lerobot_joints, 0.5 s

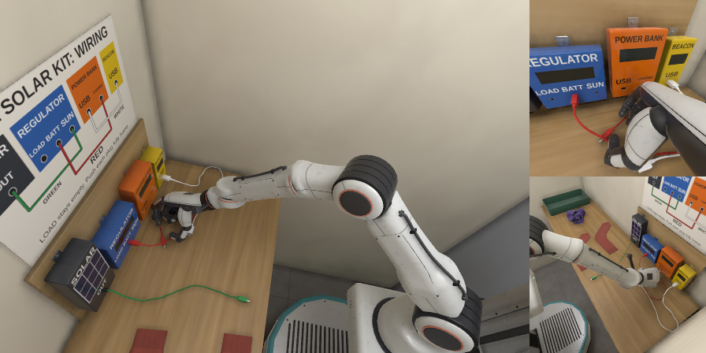R joints 25 49 89 -77 -28 115, 795 -181 25, 28 48 -83, 87 -49 1, 26, tips 24 33 155, 24 100 157, 9 61 105, -14 57 94, -30 56 85. Torso joints 541. Camera 530 238 892, -2 -66 -75, -97 -15 16
{"j1.pos": 25.3, "j2.pos": 49.3, "j3.pos": 89.4, "j4.pos": -76.5, "j5.pos": -27.6, "j6.pos": 115.4, "grip.pos": 19, "thumb_x.pos": 23.8, "thumb_y.pos": 33.0, "thumb_z.pos": 154.7, "index_x.pos": 23.6, "index_y.pos": 100.1, "index_z.pos": 156.7, "middle_x.pos": 9.2, "middle_y.pos": 61.4, "middle_z.pos": 105.2, "ring_x.pos": -13.7, "ring_y.pos": 56.8, "ring_z.pos": 93.9, "little_x.pos": -29.9, "little_y.pos": 55.8, "little_z.pos": 84.7, "t1.pos": 541.4}

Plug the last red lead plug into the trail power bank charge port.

{"j1.pos": 24.7, "j2.pos": 52.2, "j3.pos": 87.6, "j4.pos": -74.8, "j5.pos": -29.0, "j6.pos": 112.8, "grip.pos": 19, "thumb_x.pos": 23.6, "thumb_y.pos": 32.9, "thumb_z.pos": 155.4, "index_x.pos": 23.6, "index_y.pos": 100.0, "index_z.pos": 156.8, "middle_x.pos": 9.2, "middle_y.pos": 61.5, "middle_z.pos": 105.4, "ring_x.pos": -13.8, "ring_y.pos": 57.0, "ring_z.pos": 93.5, "little_x.pos": -30.3, "little_y.pos": 55.9, "little_z.pos": 84.3, "t1.pos": 541.4}
